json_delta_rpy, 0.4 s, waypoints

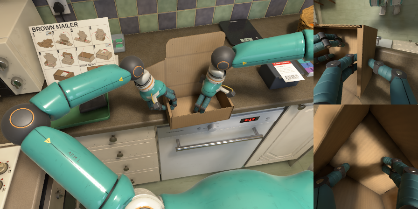R 468 -41 965, 6 10 -99, -75 66 2, 74, tips 0 -46 145, 12 45 146, -12 45 147. L 453 110 1000, 2 -44 -90, -4 90 -44, 9, tips 0 12 141, 12 -14 145, -12 -14 145. Base. Camera -15 184 1617, 62 -5 -79, -14 -99 -5

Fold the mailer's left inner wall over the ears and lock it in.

{"right": {"position": {"x": -1.3, "y": 0.0, "z": -14.6}, "rotation": {"roll": -0.3, "pitch": -0.1, "yaw": 0.0}, "grip": 0.62, "thumb": {"thumb_x": 0.0, "thumb_y": 0.0, "thumb_z": 1.0}, "index": {"index_x": 0.0, "index_y": 8.6, "index_z": 1.2}, "middle": {"middle_x": 0.0, "middle_y": 0.4, "middle_z": 0.0}}, "left": {"position": {"x": 0.8, "y": -0.8, "z": 1.7}, "rotation": {"roll": -0.6, "pitch": 0.2, "yaw": 0.1}, "grip": 0.00, "thumb": {"thumb_x": 0.0, "thumb_y": -22.2, "thumb_z": -11.8}, "index": {"index_x": 0.0, "index_y": 17.1, "index_z": -7.2}, "middle": {"middle_x": 0.0, "middle_y": 17.4, "middle_z": -7.8}}}
